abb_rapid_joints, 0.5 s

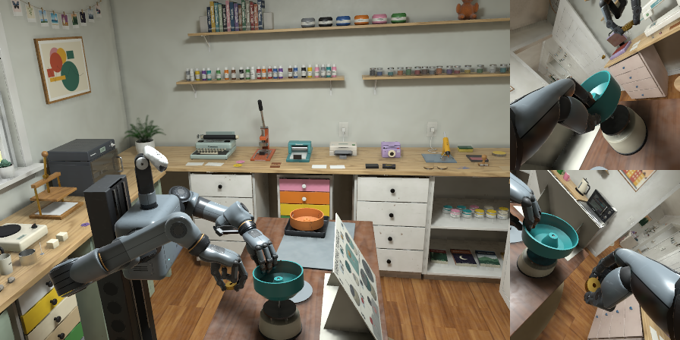R joints 111 130 -85 127 100 -68 14, 437 -459 266, 13 -6 -99, 99 12 12, 22, tips 18 26 124, 25 66 124, 6 63 124, -14 43 56. L joints 65 17 -51 110 31 -72 44, 493 -230 180, 27 -28 -92, -62 69 -39, 0, tips 16 -43 121, 24 -55 124, 6 -55 125, -14 -62 121. Torso joints 543. Base. Camera 688 -1488 943, -15 94 -31, 99 15 -5
T_ROB_R: MoveAbsJ [111.3,129.9,-85.4,126.7,100.3,-68.5,14.0], vmax, fine, tool0;
T_ROB_R: g_MoveTo 22.0;
T_ROB_R: Set_thumb [18.0,25.7,123.6];
T_ROB_R: Set_index [25.2,65.7,124.2];
T_ROB_R: Set_middle [5.6,62.7,124.1];
T_ROB_R: Set_ring [-13.6,43.1,56.0];
T_ROB_L: MoveAbsJ [65.2,16.7,-51.0,110.5,31.2,-71.8,44.3], vmax, fine, tool0;
T_ROB_L: g_MoveTo 0.0;
T_ROB_L: Set_thumb [16.4,-42.8,121.2];
T_ROB_L: Set_index [24.2,-54.9,124.4];
T_ROB_L: Set_middle [5.6,-55.4,125.0];
T_ROB_L: Set_ring [-13.9,-62.2,121.4];
Set_torso [542.9];
Set_base [0.0,0.0,0.0];

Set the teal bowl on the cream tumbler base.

T_ROB_R: MoveAbsJ [111.3,129.4,-85.4,126.2,100.2,-68.5,14.1], vmax, fine, tool0;
T_ROB_R: g_MoveTo 7.5;
T_ROB_R: Set_thumb [19.0,42.7,118.6];
T_ROB_R: Set_index [24.2,54.7,120.7];
T_ROB_R: Set_middle [5.6,58.7,122.1];
T_ROB_R: Set_ring [-13.5,43.1,56.0];
T_ROB_L: MoveAbsJ [65.2,16.4,-51.1,109.8,31.8,-72.3,44.3], vmax, fine, tool0;
T_ROB_L: Set_thumb [23.3,-79.0,98.4];
T_ROB_L: Set_index [22.1,-30.7,111.0];
T_ROB_L: Set_middle [5.6,-40.3,117.3];
T_ROB_L: Set_ring [-13.8,-55.2,119.2];
Set_torso [542.1];
